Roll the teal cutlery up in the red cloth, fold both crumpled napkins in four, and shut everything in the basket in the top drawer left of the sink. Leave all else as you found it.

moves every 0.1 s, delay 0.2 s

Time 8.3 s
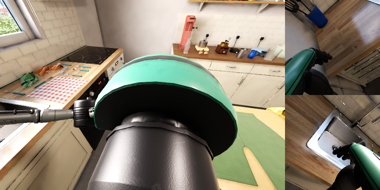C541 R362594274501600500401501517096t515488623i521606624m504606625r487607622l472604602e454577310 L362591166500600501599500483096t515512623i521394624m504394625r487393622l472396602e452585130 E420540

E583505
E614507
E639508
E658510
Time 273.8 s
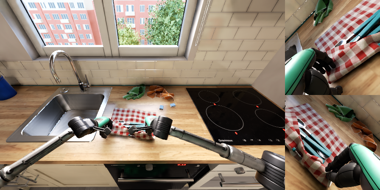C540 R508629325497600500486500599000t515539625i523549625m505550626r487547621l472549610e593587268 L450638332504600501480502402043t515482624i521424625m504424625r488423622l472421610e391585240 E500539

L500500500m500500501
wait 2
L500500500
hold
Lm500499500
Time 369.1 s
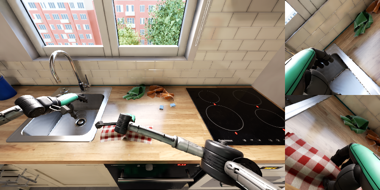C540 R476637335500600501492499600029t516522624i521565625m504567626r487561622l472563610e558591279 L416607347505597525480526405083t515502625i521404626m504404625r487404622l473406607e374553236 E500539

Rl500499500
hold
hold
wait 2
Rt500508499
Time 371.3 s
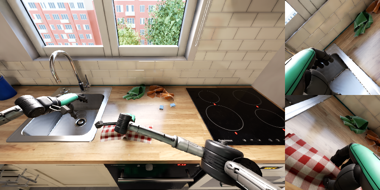C540 R476636335499600501492499600026t516524624i521564625m504566625r487559621l472562610e558591279 L416607347505597525480526405083t515502625i521404626m504404625r487404622l473406607e374553236 E500539

R500495500t500507499m500497500l500499500
R500493500t500506499i500497500r500499500
R500492500m500496500l500498500e500496504
R500492500t500505499i500497500m500496499r500498500e501496505
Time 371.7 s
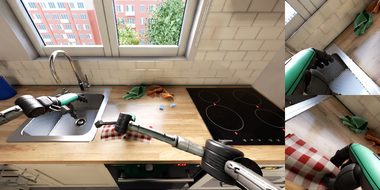C540 R476635334500600500492500600019t516528624i521561624m504565625r487559621l472561610e559591279 L416607347505597525480526405083t515502625i521404626m504404625r487404622l473406607e374553236 E500539

R500492500m500496499r500498500l501498500
R500492500r500497500l501498500
R500492500t499499500l500498500
R500493500m500499500
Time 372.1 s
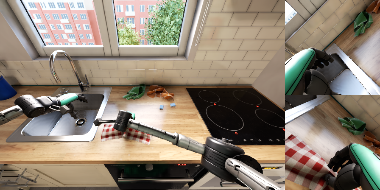C540 R476631334500600501492499600011t516533623i521558625m504561625r487557621l472559610e559589281 L416607347505597525480526405083t515502625i521404626m504404625r487404622l473406607e374552236 E500539

R500493500t499498501l500499500
R500493500t500498501i500501501
R500495500
Rt500499501i500505501m500504501r500506500l501505499
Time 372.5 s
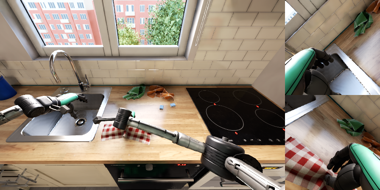C540 R476629335500600501492499600012t515532624i521558625m504560625r487555621l472557610e559589281 L416607347505597525480526405083t515502625i521404626m504404625r487404622l473406607e374552236 E500539

hold
Ri500504500r500507500l501506500
Rr500505500l499506500
hold
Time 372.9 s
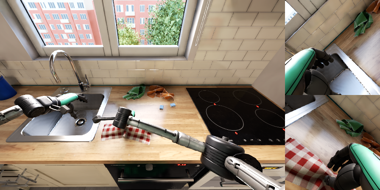C540 R476628335500600500492499600017t515530625i521563626m504563625r487560621l473561609e559588281 L416607347505597525480526405083t515502625i521404626m504404625r487404622l473406607e374552236 E500539

hold
hold
hold
hold
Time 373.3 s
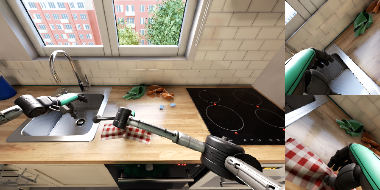C540 R476628335500600500492499600018t515530625i521564626m504563626r487564621l472566609e559588281 L416607347505597525480526405083t515502625i521404626m504404625r487404622l473406607e374552236 E500539

hold
hold
hold
hold
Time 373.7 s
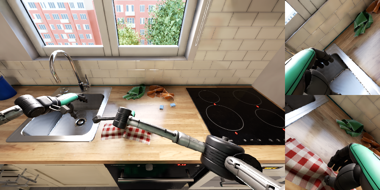C540 R476628334500600500492500600018t515530625i521564626m504563626r487564621l472566609e559588281 L416607347505597525480526405083t515502625i521404626m504404625r487404622l473406607e374552236 E500539

hold
R502496499 L503500498m500501500l499499500
R505493499t500494500i500505500m500506500r500505500l500505500 L508502496t500499500r500502500
R511490498t500489500i500511500m500511500r500511500l500511500 L514504493499500500500t500491501i500504500m500503500
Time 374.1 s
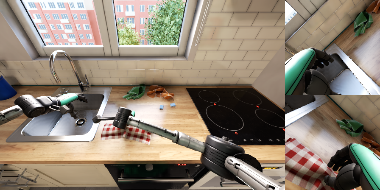C540 R476628334500600500492500600018t515530625i521564626m504563626r487564621l472566609e559588281 L416607347505597525480526405083t515502625i521404626m504404625r487404622l473406607e374552236 E500539

R516489497500501500500t500484500i500515500m500514500r500511500l501512500 L520506492498500501500t500499500i500500499m500501500
R523491497500502500500t500483500i500517500m500517500r500513501l500517500 L524509491496500501500t500493501i500503501m500503500
R526493497499502500500t500485500i500514500m500515500r500514500l500514500 L527511491494500501500t500503499i500499500m500501500
R529496496499503500500i500509500r500512500 L527512491493500501500t500497500i500504500m500502500
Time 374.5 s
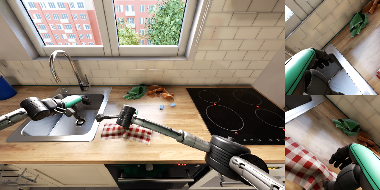C540 R481624334500600501493499600044t515517625i521577626m504576626r487575621l473578609e563588281 L423609344505597523480524405077t515498625i521406625m504406625r487406622l472405607e374555236 E500539

R530498496500503499500 L527512491493500502500t500492500i500507500m500503500
R530500496500503499500l500501500 L527513492493500502500t500502500i500499500m500499500
R528501497e524497493 L526514492493500502500t500505499
R525503497499502500500e523497493 L525515493494500501500
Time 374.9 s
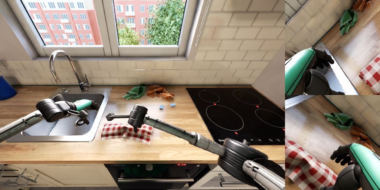C540 R493622332500600501497499600068t515506625i521588626m504588626r487589622l472590609e572589279 L433614340503599514480514403068t515493625i521411626m504409625r487406622l472405607e378565239 E500539

R523506497 L524517493494500501500
R520509497l500501500 L522518494494500501500
R517509498 L519516495495500501500
R512506499 L514512496496500501500
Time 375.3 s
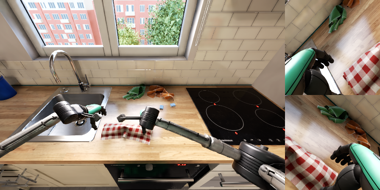C540 R503624331500600500499500600068t515505625i521588626m504588626r487589622l472590609e581588275 L443621337501600505480505402078t515500624i521406626m504406625r487406622l472405607e383574243 E500539

R508504499 L509507497
L505503498
R501501500
L500500500
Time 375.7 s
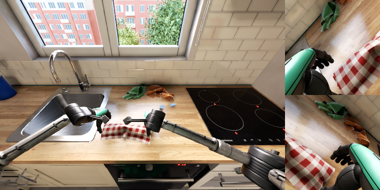C540 R508627331500600500499500600068t515505625i521588626m504588626r487589622l472591609e586588272 L449625335500600500480500402079t515500624i521406626m504406625r487406622l472405607e388580246 E500539

hold
R500500500
R500501502 L500501501500499500500
R500504504 L500504501
R500506506 L500507502500498500500
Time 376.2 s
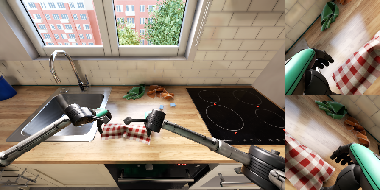C540 R508627331500600500499500600068t515505625i521588626m504588626r487589622l472591609e586588272 L449625335500600500480500402079t515500624i521406626m504406625r487406622l472405607e388580246 E500539

R500508508 L501509503499497500500
R501510509 L501510504499496500500
R501511509 L501510504500496500500
R501512506 L501512502
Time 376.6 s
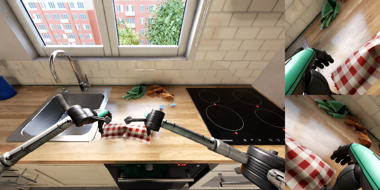C540 R508630334500600500499500600068t515505625i521588626m504588626r487589622l472591609e586588272 L449628337500600500483500401079t515500624i521406626m504406625r487406622l472405607e389581247 E500539

R500512502 L500513501
R500513500 L500513500
R499513499 L500513499
R500511500 L500511499
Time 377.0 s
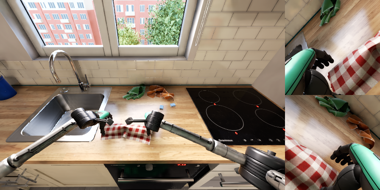C540 R508635335500600500499500600068t515505625i521588626m504588626r487589622l472591609e585589272 L449634337500600500486500401079t515500624i521406626m504406625r487406622l472405607e391584247 E500539

R500507500 L500508499500499500500
R500503500
hold
hold
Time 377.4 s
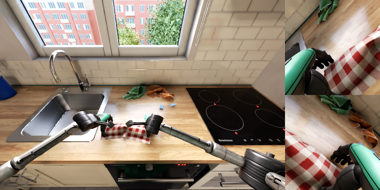C540 R508638336500600500499500600068t515505625i521588626m504588626r487589622l472591609e584590271 L449637337500600500487500401079t515500624i521406626m504406625r487406622l472405607e392585246 E500539

hold
hold
hold
Ri500499500m500497500r500497500l500496501 Lt500496500i500501500m500503500r500502500l500502501
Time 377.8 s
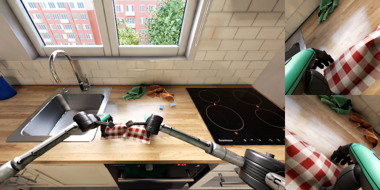C540 R508639335500600500499500600068t515505625i521588626m504588626r487589622l472591609e584590271 L449638337500600500487500401079t515500624i521406626m504406625r487406622l472405607e392585246 E500539

Rt500503500i500496500m500495500r500495500l500494501 Lt500494500i500503500m500505500r500504500l500504501
Rm500495500 Lt500494500m500505500r500504500
Ri500496500m500495500r500495500l500496500 L500500500t500495500i500503500m500505500r500504500l500504501
Rt500503500i500496500m500495500r500495500l500497500 Lt500495500i500503500m500505500r500504500l500508501
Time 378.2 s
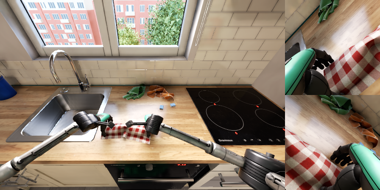C540 R508639335500600500499500600064t515506625i521586626m504585626r487585622l472586610e584590271 L449638337500600500487500401072t515496624i521408626m504410625r487409622l472408608e392585246 E500539

Ri500496500m500495500r500495500l500497500 Lt500495500i500503500m500505500r500505500l500508501
Rt500503500i500496500m500495500r500495500l500497500 Lt500495500i500503500m500505500r500505500l500506500
Rt500503500i500495500m500494500r500495500l500497500 Lt500495500i500503500m500505500r500505500l500505500
Rt500503500i500495500m500494500r500495500l500497500 Lt500496500i500503500m500505500r500505500l500505500
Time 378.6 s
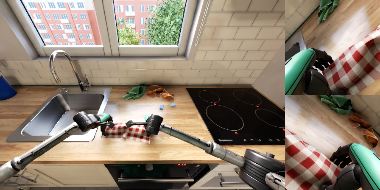C540 R508639335500600500499500600055t515509625i521581626m504579626r487579622l472582610e584590271 L449638337500600500487500401061t515490624i521412626m504416625r487414622l472417609e392585246 E500539

Rt500504500i500495500m500494500r500495500l500497500 Lt500496500i500503500m500505500r500505500l500506500
Rt500504500i500494500m500494500r500495500l500497500 Lt500496500i500504500m500505500r500505500l500505500
Rt500505500i500494500m500494500r500495500l500497500 Lt500496500m500505500r500505500l500505500
Rt500505500i500494500m500494500r500495500l500497500 Lt500496500i500504500m500505500r500505500l500505500
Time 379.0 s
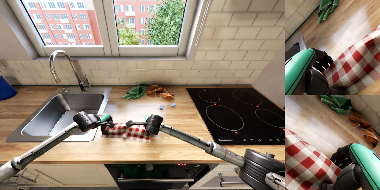C540 R508639335500600500499500600045t515513625i521575626m504571626r487573622l472578610e584590271 L449638337500600500487500401051t515485624i521415626m504422625r487420622l472424609e392585246 E500539

Rt500506500i500494500m500494500r500495500l501496500 Lt500496500i500504500m500505500r500505500l500505500
Rt500506500i500493500m500494500r500495500l501496500 Lt500496500i500505500m500505500r500506500l501505500
Rt500506500i500493500m500494500r500495500l500496500 Lt500496500i500505500m500505500r500506500l501505500
Rt500507500i500493500m500494500r500494500l500496500 Lt500496500i500506500m500505500r500506500l500505500
